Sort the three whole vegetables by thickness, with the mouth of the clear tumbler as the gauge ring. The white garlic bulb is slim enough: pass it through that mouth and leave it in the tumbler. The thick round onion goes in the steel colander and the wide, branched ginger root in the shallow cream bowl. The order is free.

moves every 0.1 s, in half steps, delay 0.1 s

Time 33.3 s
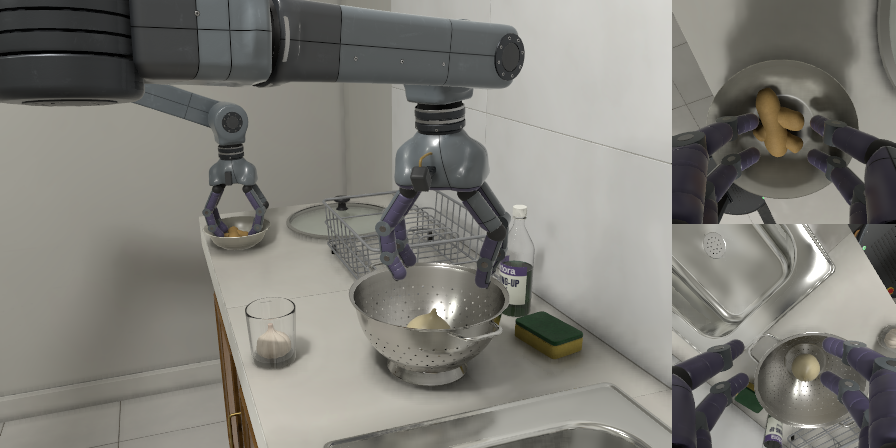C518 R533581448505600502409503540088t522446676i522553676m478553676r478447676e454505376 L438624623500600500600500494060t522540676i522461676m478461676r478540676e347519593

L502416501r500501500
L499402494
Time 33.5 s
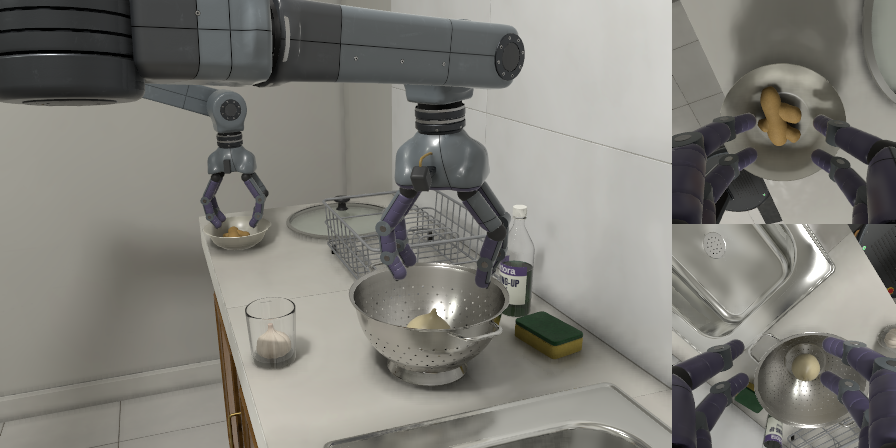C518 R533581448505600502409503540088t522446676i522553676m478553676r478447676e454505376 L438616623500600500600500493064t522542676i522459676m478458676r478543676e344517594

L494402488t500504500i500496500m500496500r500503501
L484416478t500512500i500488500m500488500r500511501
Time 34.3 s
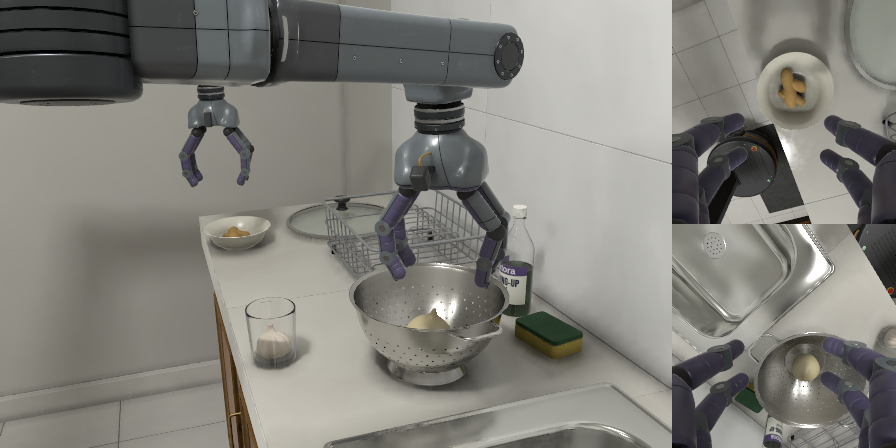C518 R533581448505600502409503540088t522446676i522553676m478553676r478447676e454505376 L431591616500600500600500493089t522555676i522446676m478446676r478554676e330510595

hold
hold
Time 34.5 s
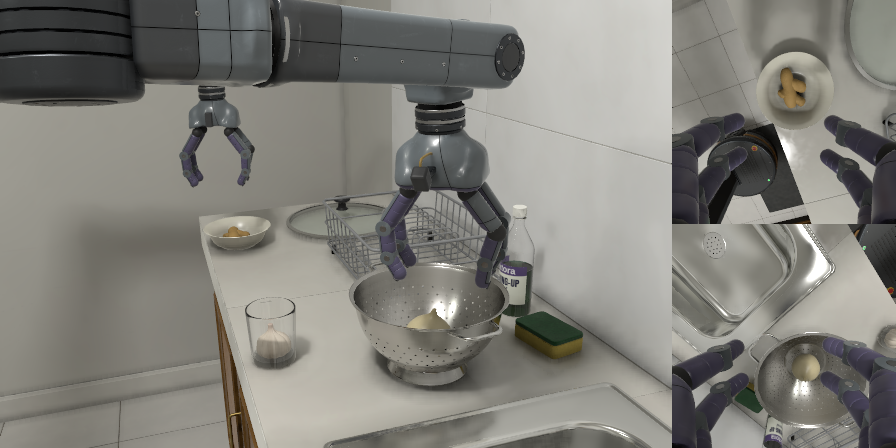C518 R533581448505600502409503540088t522446676i522553676m478553676r478447676e454505376 L431591616500600500600500493089t522555676i522446676m478446676r478554676e330510595

hold
hold
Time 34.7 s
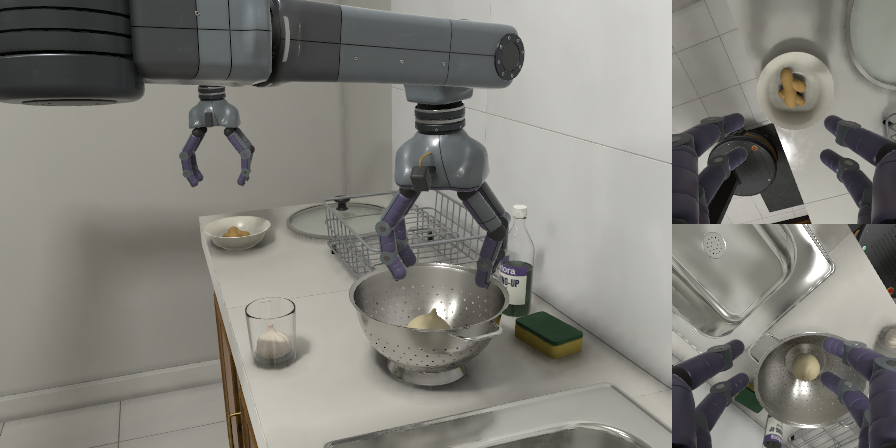C518 R533581448505600502409503540088t522446676i522553676m478553676r478447676e454505376 L431591616500600500600500493089t522555676i522446676m478446676r478554676e331510595

hold
hold
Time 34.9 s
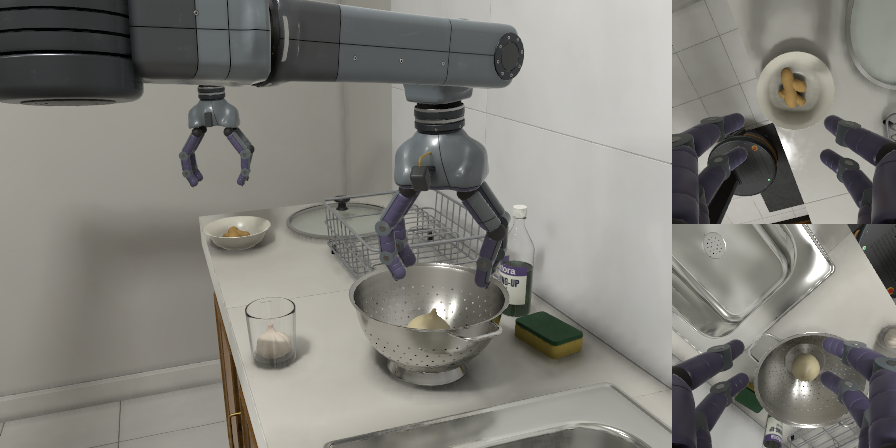C518 R533581448505600502409503540088t522446676i522553676m478553676r478447676e454505376 L431591616500600500600500493089t522555676i522446676m478446676r478554676e331510595

hold
hold
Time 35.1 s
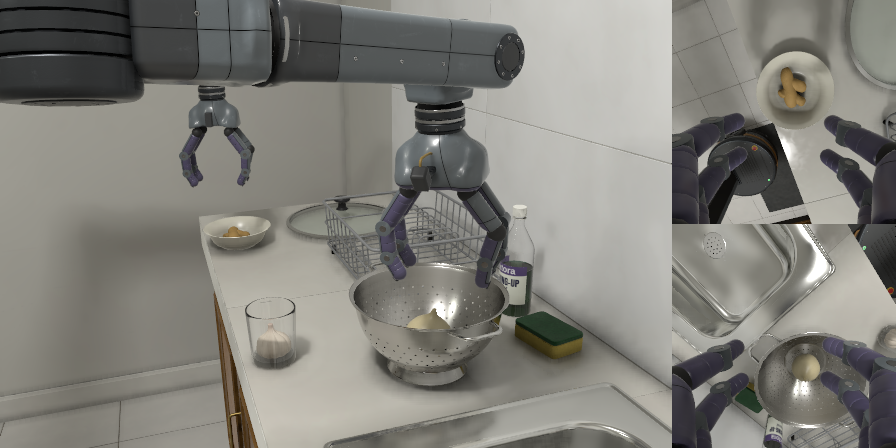C518 R533581448505600502409503540088t522446676i522553676m478553676r478447676e454505376 L431591616500600500600500493089t522555676i522446676m478446676r478554676e331510595

hold
hold
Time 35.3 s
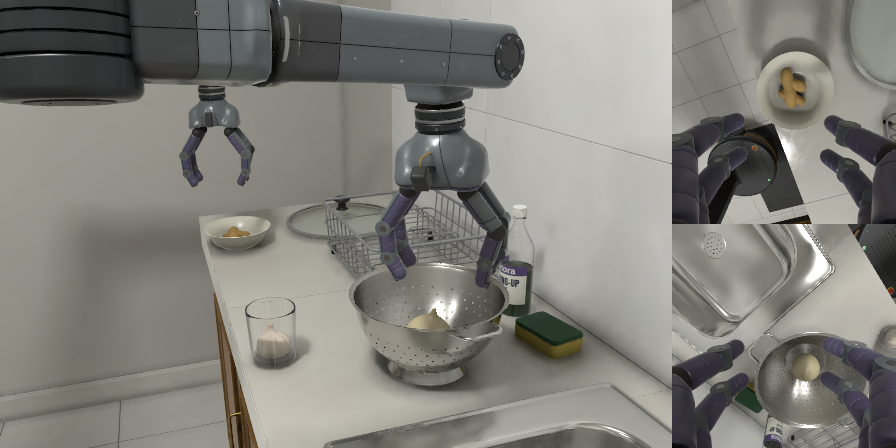C518 R533581448505600502409503540088t522446676i522553676m478553676r478447676e454505376 L431591616500600500600500493089t522555676i522446676m478446676r478554676e331510595

hold
hold
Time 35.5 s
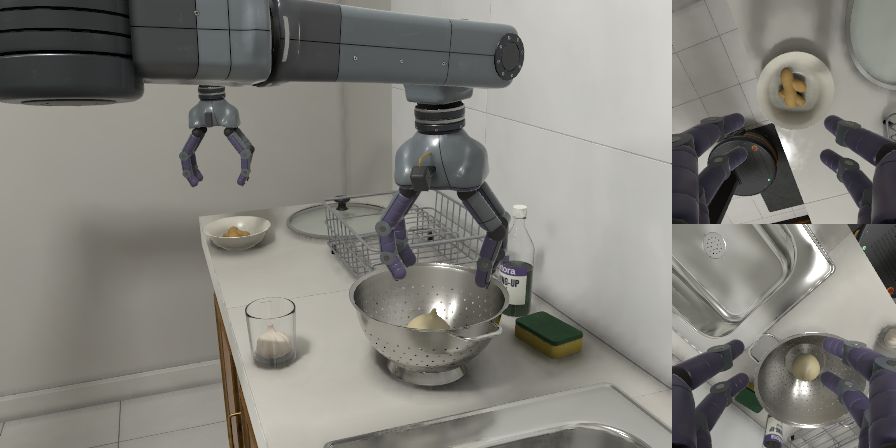C518 R533581448505600502409503540088t522446676i522553676m478553676r478447676e454505376 L431591616500600500600500493089t522555676i522446676m478446676r478554676e331510595

done
